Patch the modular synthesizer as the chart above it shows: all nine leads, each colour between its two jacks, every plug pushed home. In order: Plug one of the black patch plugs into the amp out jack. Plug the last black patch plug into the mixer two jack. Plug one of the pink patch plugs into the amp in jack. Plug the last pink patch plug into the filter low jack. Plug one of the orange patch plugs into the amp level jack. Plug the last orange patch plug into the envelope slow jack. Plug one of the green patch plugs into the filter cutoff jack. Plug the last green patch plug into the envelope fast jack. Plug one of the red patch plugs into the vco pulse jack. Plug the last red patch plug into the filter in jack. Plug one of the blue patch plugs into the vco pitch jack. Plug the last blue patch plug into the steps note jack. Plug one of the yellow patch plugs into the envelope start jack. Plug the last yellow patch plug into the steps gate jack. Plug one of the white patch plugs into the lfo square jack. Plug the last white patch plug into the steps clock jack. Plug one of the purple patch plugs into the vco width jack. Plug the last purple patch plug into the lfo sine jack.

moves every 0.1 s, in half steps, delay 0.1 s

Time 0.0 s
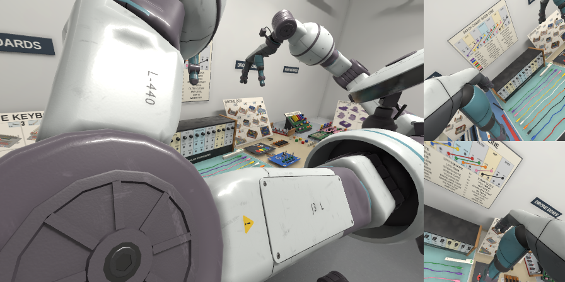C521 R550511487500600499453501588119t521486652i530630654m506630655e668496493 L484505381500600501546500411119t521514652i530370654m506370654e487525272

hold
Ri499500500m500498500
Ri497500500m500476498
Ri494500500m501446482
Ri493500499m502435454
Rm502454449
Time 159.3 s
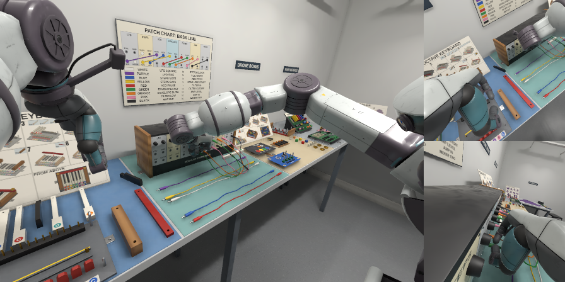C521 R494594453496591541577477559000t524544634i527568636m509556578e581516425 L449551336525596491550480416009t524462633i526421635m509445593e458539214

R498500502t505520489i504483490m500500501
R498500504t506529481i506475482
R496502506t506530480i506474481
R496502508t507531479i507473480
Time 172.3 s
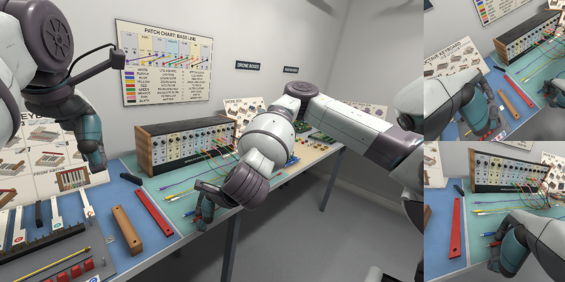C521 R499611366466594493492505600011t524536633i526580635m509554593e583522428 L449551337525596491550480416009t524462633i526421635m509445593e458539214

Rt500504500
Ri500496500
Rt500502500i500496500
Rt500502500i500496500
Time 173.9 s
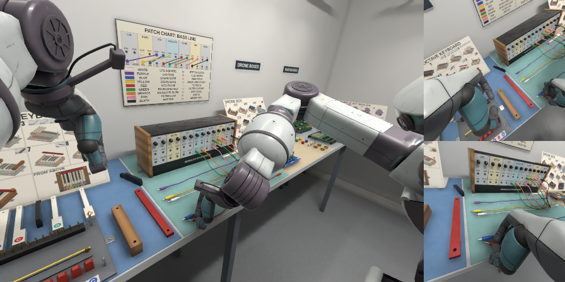C521 R499611366466594493492505600000t524545633i527569635m509554588e583522428 L449551337525596491550480416009t524462633i526421635m509445593e458539214

Rt501506498m500500496
Rt501507497i501494497m500500496
Ri501493497m500500496
Rt501508496i502492496
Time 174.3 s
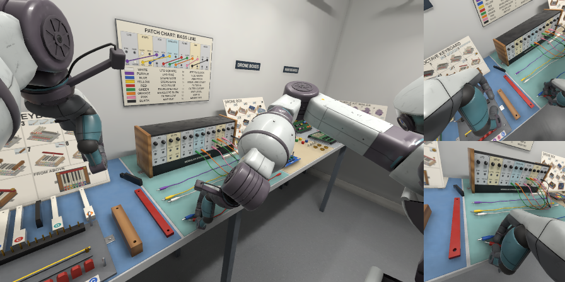C521 R499611366466594493492505600000t524546633i528569635m509554582e583522428 L449551336525596491550480416009t524462633i526421635m509445593e458539214

Rm500501498
Ri501492496
Rm500502498
hold
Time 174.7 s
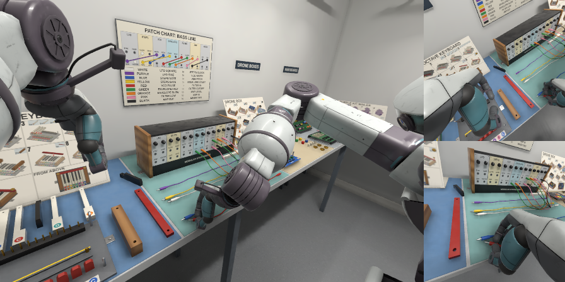C521 R499611366466594493492505600000t525546633i528568635m509555580e583522428 L449551336525596491550480416009t524462633i526421635m509445593e458539214

hold
hold
hold
R500490500t501510496i502491495
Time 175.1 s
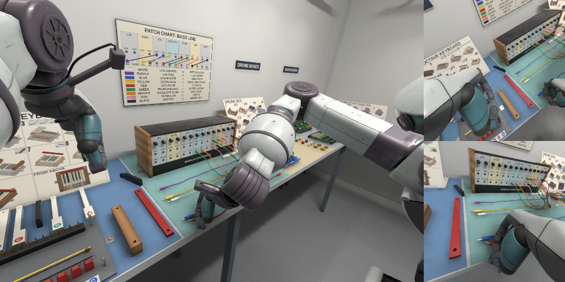C521 R499611366466594493492505600000t525546633i527568635m509556578e583522428 L449551336525596491550480416009t524462633i526421635m509445593e458539214

R500474500t501511495i502490494
R500452504t501509496i502491495
R503438510502504500500t500506497i501494497e518460497
R510422531506516500500t500505498i501495498e526448498
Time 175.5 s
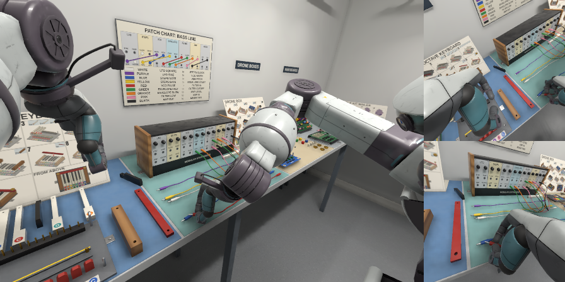C521 R499605366466594493492505600000t525546633i528569635m509556578e584520429 L449551337525596491550480416009t524462633i526421635m509445593e458539214

R518414557508528500500e534442498
R523410579510536499500i501494497e540440498
R524416591514540497500t501507497i501493496
R518438605514546495500t501508496i501492495
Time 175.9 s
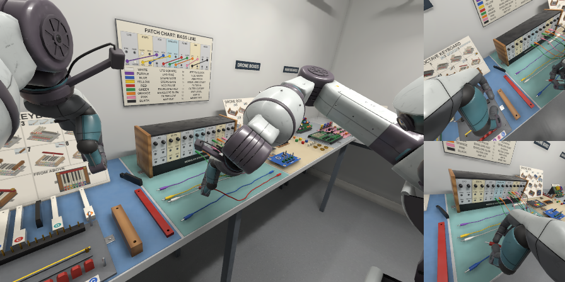C521 R503587379466594505513499599000t524546633i528569636m509556578e591508428 L449551336525596492550480416009t524462633i526421635m509445593e458539214

R509464618514550493500t501509496i502491495
R498500624514550493500t501510495i502490494e498498498
R488530625515546491500t501511495i502489494e477508491
R481548621515544491500e465500480
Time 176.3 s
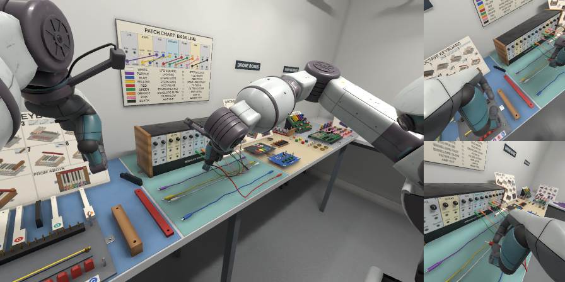C521 R504582404475594523544490589000t524546633i527569636m509556578e595504429 L449551337525596491550480416009t524462633i526421635m509445593e458539214

R479556617513542491500e459510480
R473550610512538493500e455526485
R466546600508532494500e455542491
R461534585508524496500e455542489
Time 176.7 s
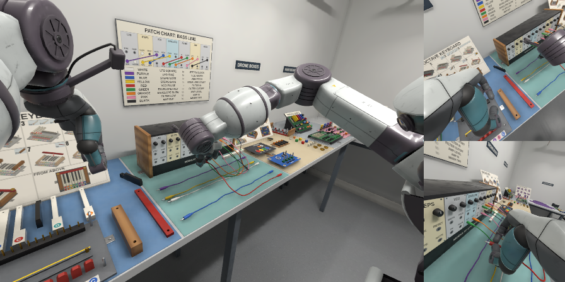C521 R500592427489593536566480572000t524546633i527569636m509556578e587507426 L449551336525596491550480416009t524462633i526421635m509445593e458539214

R458526569506516496500e459536486
R459516555504510498500e463526484
R465512542504506500500
R478508525
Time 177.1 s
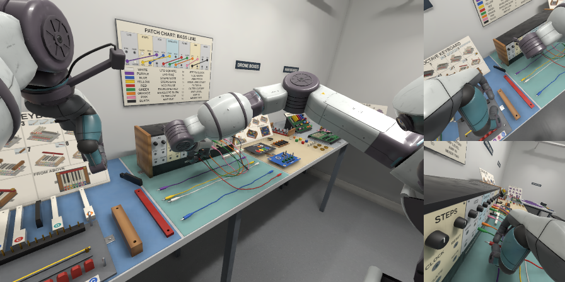C521 R492596441496592538574477564000t524546633i527569636m509556578e579515423 L449551337525596491550480416009t524462633i526421635m509445593e458539214

hold
Rt501507496i502492495
Rt500504498i501495497
hold
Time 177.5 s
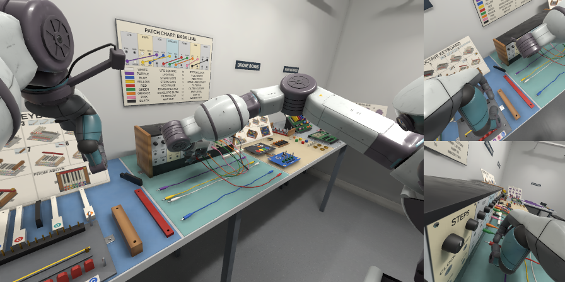C521 R490597443496592539574476563000t524546633i527569636m509556578e577516422 L449551337525596491550480416009t524462633i526421635m509445593e458539214

hold
R494496508502504502500
R489492515
R487494517
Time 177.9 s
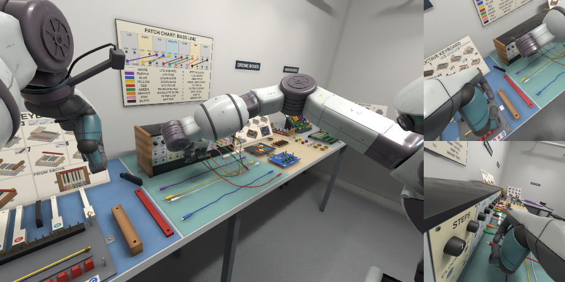C521 R490596444496592540574476562000t524546633i527569636m509556578e577517422 L449551337525596491550480416009t524462633i526421635m509445593e458539214

R489496515500502500500
R491498511
R493498508
R494500506
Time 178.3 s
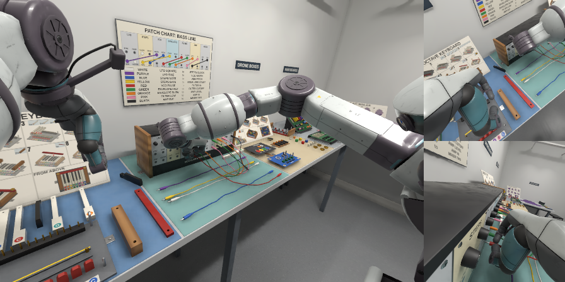C521 R487595447496591540576476561000t524546633i527569636m509556578e575518421 L449551337525596491550480416009t524462633i526421635m509445593e458539214

R496500506
hold
hold
hold
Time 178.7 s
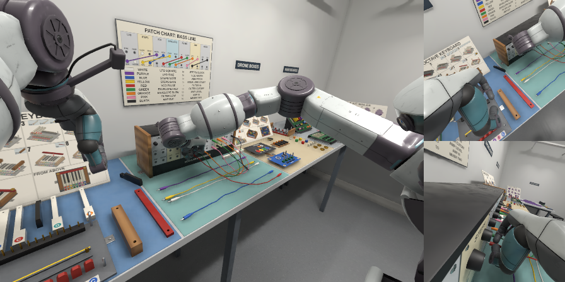C521 R487595448496591540576476561000t524546633i527569636m509556578e575518421 L449551337525596491550480416009t524462633i526421635m509445593e458539214

R498500502t501508496i502491495m500499502
Rt502513493i503487492
R496500502t502515492i503485491m500500501
R496500504500498502500t503518491i502483489
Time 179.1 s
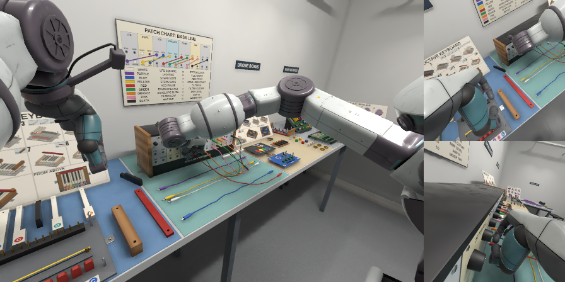C521 R487595448496591540576476561000t524546633i530569636m509555580e575518421 L449551336525596491550480416009t524462633i526421635m509445593e458539214

Rt504520488i502480486m500501499
R496500502t505523486i504477484m500500499
R496502502t506525484i505475482
R496502504t507528482i506473479
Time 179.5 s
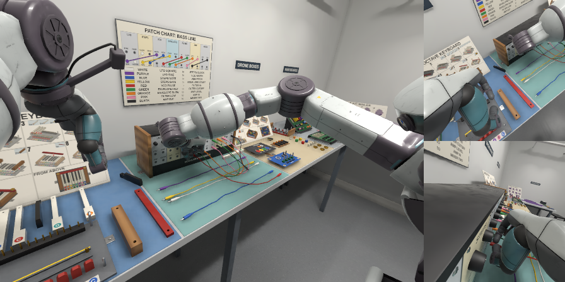C521 R486595448495591541575477561000t522546633i527569636m509556579e575518421 L449551336525596491550480416009t524462633i526421635m509445593e458539214

R496502504
Rt507527482
R498500502t506524485i506475482m500500499
R498500502t505520488i505479485m500501498
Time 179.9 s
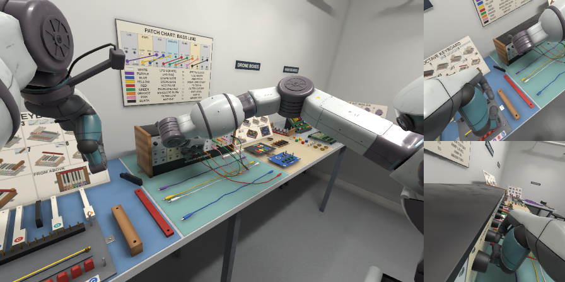C521 R486595449495591541575477562000t523547633i527569636m509556579e575518421 L449551337525596491550480416009t524462633i526421635m509445593e458539214

R496500504t505517491i504482488m500501497
R494502508m500500499
R493502510t505519489i504480486m500500501
R491500511t506522487i505477484
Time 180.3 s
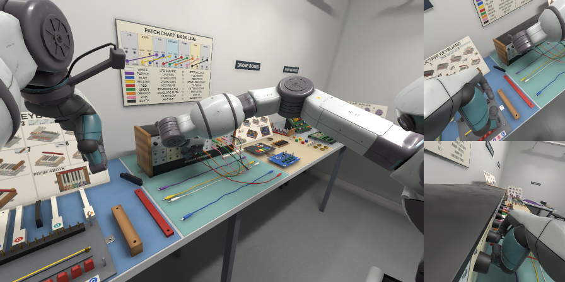C521 R485595449495591541575477562000t523547633i527569636m509556576e574519421 L449551336525596492550480416009t524462633i526421635m509445593e458539214

R489502513t507525484i506475481
R489502515t507527482i506473479e492498493
R489502513t508527482m500499501
R489502515t507527482
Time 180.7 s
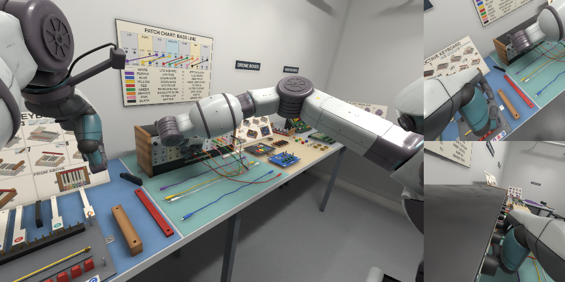C521 R484595450495591540575477562000t522547633i527569636m509557578e573519420 L449551336525596492550480416009t524462633i526421635m509445593e458539214

R487502517
hold
hold
hold
R493502510t504514493i503485491 Lt500502500i500499500
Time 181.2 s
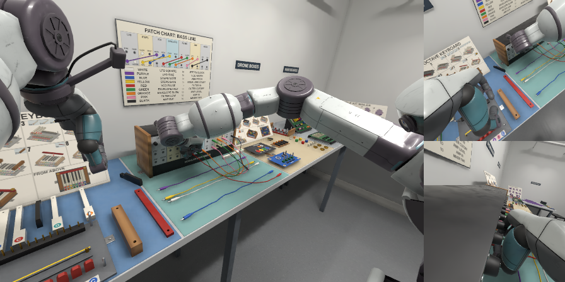C521 R484595451495591541576477561000t520547632i527570637m509556578e573519420 L449550336525596492550480416009t524462633i526421635m509445593e458539214

R494500506t501500500i500499500
R496500504t500499500i499500500 Lt500501500i500499500
R498502500i499501500
R502502498t500499500i500502500
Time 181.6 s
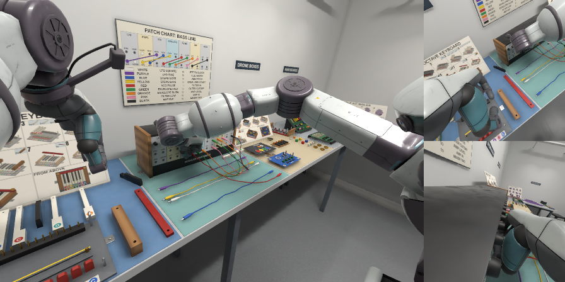C521 R484595451495591541576477561000t519546633i527570637m509556578e573519420 L449551337525596491550480416010t524464633i526420635m509445593e458539214

R502498496t500498500 L504502504
R501480490t500494500i499506500m500500501 L523506515502496500500
R505458478t503491500i499508499m500499506 L546510531502490500500
R523440456498500502500t503494501i499506499m500498509e524454501 L575518552504484500500
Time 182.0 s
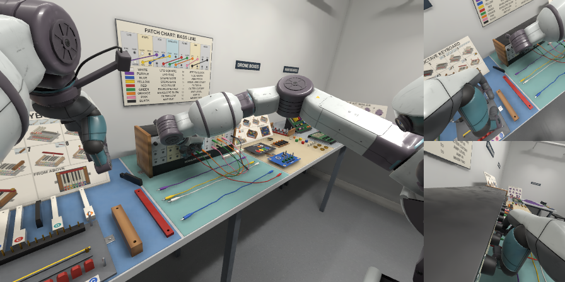C521 R484593449495591541575477562002t520542633i526575637m509555579e573518420 L452552339525596493551480416010t524463633i526420635m509445593e458539215

R546434437496500504500t503498501m500498509e545442509 L596522568506480500500
R572432429492496506500t502500500m500500507e570438524 L611526575506478500500
R592436432490488507500m500501505e596438536 L613526579506478500500
R612444461488474507500e635440552 L613528579506478500500
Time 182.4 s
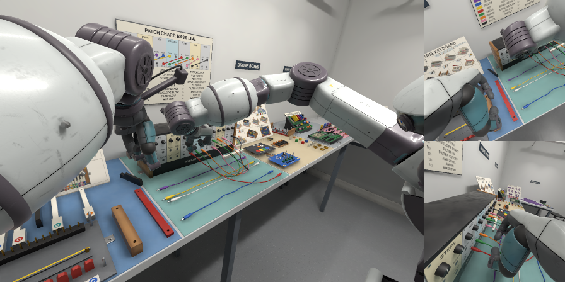C521 R494579436490592538575481564007t523538633i526579636m509554590e582507422 L472557353526597500563483424010t524463633i526420635m509445593e455537223

R622454493484460505500i500499499e668454562 L613526579506478498500
R621464521484454501500e688472563 L611526577506478500500e480464601
R614470535484452501500e692490554 L607526576506478500500e487464609
R607476540484450499500e693506544 L603524572506478500500e493466619
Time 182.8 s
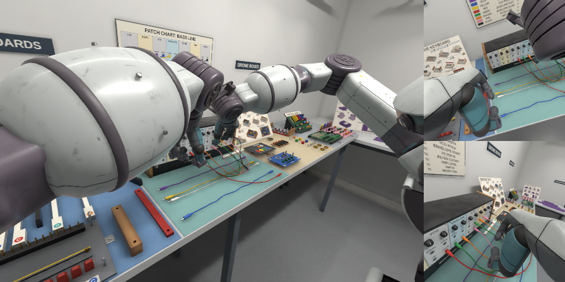C521 R515571434479594527558489581007t524538633i526578635m509554592e614497433 L492562367526596506573485433010t524463633i526420635m509445593e451530242

R603476540486450499500e694522532 L600526570506480500500e498468630
R605476540488450499500e694536520 L603526572506480500500e509468642
R607474540486450499500e695548508 L607526574506478502500e519464653
R607474542486450497500e688560495 L609526576506478502500e528462663
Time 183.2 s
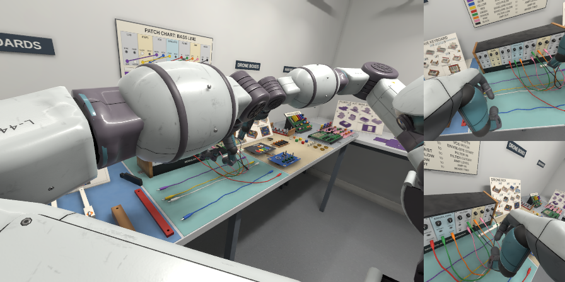C521 R536566442474596510525497597007t524538633i526578635m509554592e654501440 L513567382525596514582488444010t524463633i526420635m509445593e451523268

R607476542488450495500e673570485 L609526576506478502500e542468664
R605476542488448495500e655596485 L607526576506478502500e556474665
R607474540488446493500e635618486 L609528578506478502500e570480666
R609476543487446491500e613618481 L613528579504478502500e584482665
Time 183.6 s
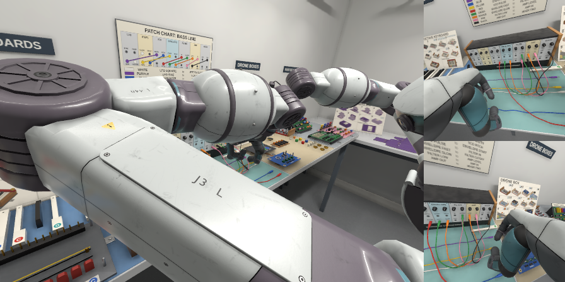C521 R558560449477597492489506599007t524538633i526578635m509554592e689516438 L535572398520595522590491457010t524463633i526420635m509445593e459517302

R611476545489446491500e593598474 L615528579504478502500e598486658
R609476543491446491500e574570471 L613528577506478504500e607492648
R605474540491448489500 L611532575506478504500e613502637
R590476533493454488500 L605540572506480502500e612514621
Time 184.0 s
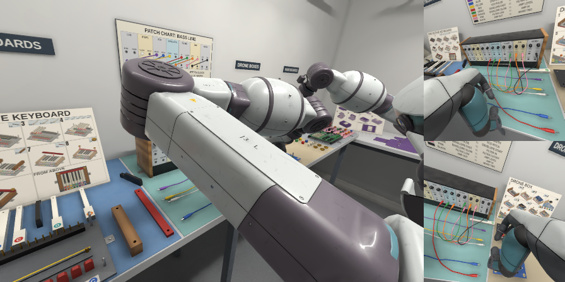C521 R584555458491597477449515585007t524538633i526578635m509554592e710536433 L561579417514595529596494474010t524463633i526420635m509445593e478514335

R570482526496464492500 L592550565504484502500e602524602
R543490515498476494500 L580562557504490502500e585532581
R518496507498488496500 L567568548502494502500e574542568
L552568537e547576555
